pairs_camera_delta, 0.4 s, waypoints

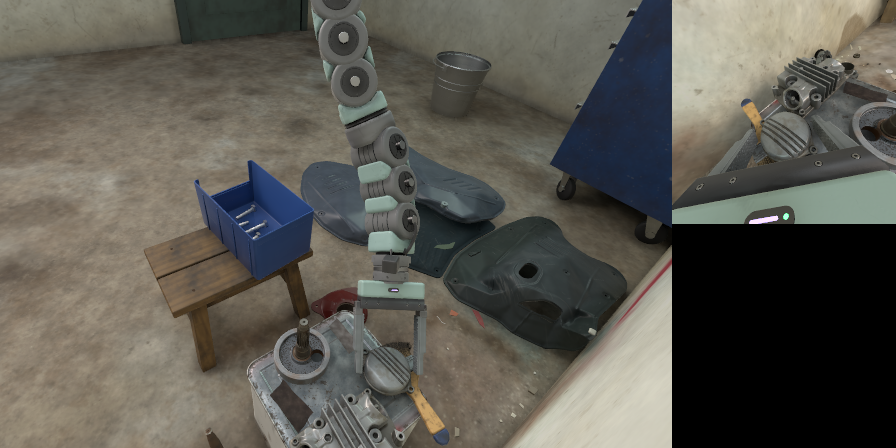R 91 245 634, -5 99 -14, -100 -6 -7, 93. Base. Camera 826, 9 -74 -67

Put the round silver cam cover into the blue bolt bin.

position x=-1 y=+4 z=+3 rotation rx=+0.2 ry=+0.0 rz=+0.2 | base forward=+0 left=+0 turn_left=+0.0
